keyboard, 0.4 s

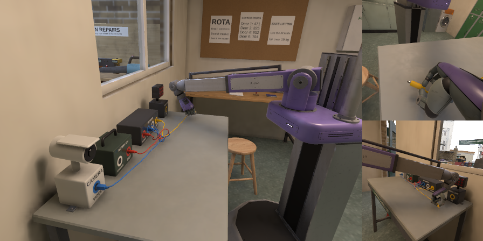R 88 490 1353, 24 91 34, 51 17 -84, 0, tips 17 37 105, 19 55 103, 7 32 70, -8 29 64, -18 30 57. Base. Camera 514, 1 37 93, 100 -3 0

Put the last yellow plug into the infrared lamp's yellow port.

> a13 r10 s31 k3 e25 j5
